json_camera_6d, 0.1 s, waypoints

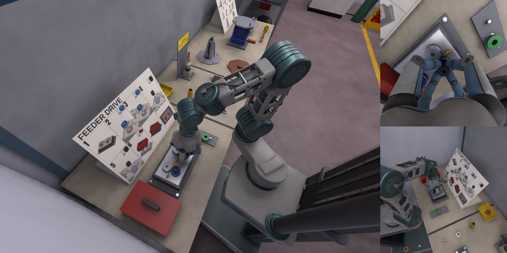R -20 106 731, -7 57 82, 95 29 -12, 21, tips 0 -20 156, 20 0 157, 0 19 156, -19 0 157. Base. Camera 1529, 7 -57 -82
{"arm": {"position": [-0.020, 0.106, 0.731], "rotation": [0.301, -0.773, 0.558, 0.951, 0.287, -0.117], "gripper": 0.021, "thumb": [0.000, -0.020, 0.156], "index": [0.020, 0.000, 0.157], "middle": [0.000, 0.019, 0.156], "ring": [-0.019, 0.000, 0.157]}, "base": [0.000, 0.000, 0.000]}

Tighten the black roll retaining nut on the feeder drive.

{"arm": {"position": [-0.020, 0.105, 0.731], "rotation": [0.850, -0.397, 0.347, 0.523, 0.722, -0.453], "gripper": 0.006, "thumb": [0.000, 0.001, 0.143], "index": [-0.013, 0.000, 0.135], "middle": [0.000, -0.013, 0.134], "ring": [0.015, 0.000, 0.133]}, "base": [0.000, 0.000, 0.000]}
